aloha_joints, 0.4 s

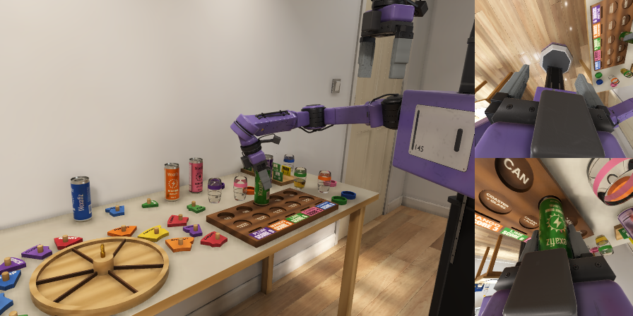R joints 76 51 101 79 -36 -138 82, 499 -327 98, -38 -1 -92, 0 -100 1, 55. L joints 151 27 67 86 96 129 -172, 411 102 476, 0 0 -100, 0 -100 0, 94. Torso joints 679. Base. Camera 872 734 466, -24 -94 -25, -97 24 4
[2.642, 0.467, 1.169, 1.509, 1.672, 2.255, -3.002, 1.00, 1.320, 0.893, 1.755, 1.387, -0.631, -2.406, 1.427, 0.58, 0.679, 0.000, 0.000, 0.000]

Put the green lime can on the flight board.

[2.643, 0.468, 1.170, 1.511, 1.672, 2.255, -3.001, 1.00, 1.303, 0.891, 1.757, 1.383, -0.657, -2.383, 1.407, 0.52, 0.679, 0.000, 0.000, 0.000]
